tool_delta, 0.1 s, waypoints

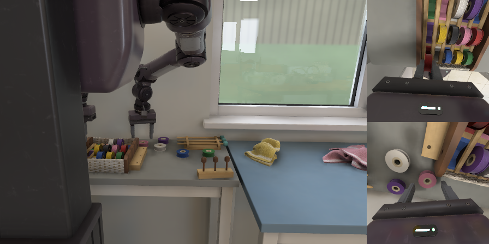R -177 366 1069, -6 98 16, -95 0 -32, 68. L -359 304 848, 0 100 0, 100 0 -2, 18. Camera 411, 0 27 96, 100 -1 0

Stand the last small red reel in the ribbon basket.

R503500515500500499500 L500500535500500500483
